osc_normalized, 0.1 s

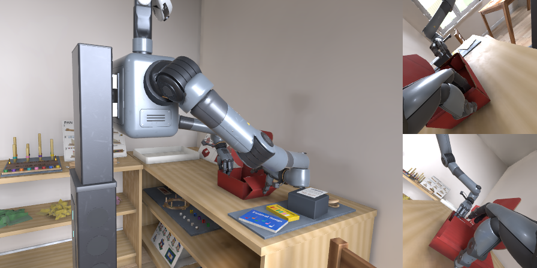R 590 -12 857, 4 68 -73, 4 73 68, 90, tips 17 -6 123, 28 100 125, 6 101 124, -13 40 67. L 575 252 823, 0 0 -100, 5 100 0, 12, tips 17 -33 123, 25 -61 125, 6 -62 125, -13 -40 67. Base. Camera -237 -895 1216, 50 86 -13, 87 -50 3

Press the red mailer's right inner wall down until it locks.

[0.004, 0.058, -0.009, -0.047, 0.005, 0.001, -0.75, 0.000, 0.000, 0.000, 0.000, 0.000, 0.000, 0.000, 0.000, 0.000, 0.000, 0.000, 0.000, 0.000, 0.000, 0.000, 0.000, 0.000, 0.000, 0.69, 0.000, 0.000, 0.000, 0.000, 0.000, 0.000, 0.000, 0.010, -0.001, 0.000, 0.000, 0.000, 0.000, 0.000, 0.000]
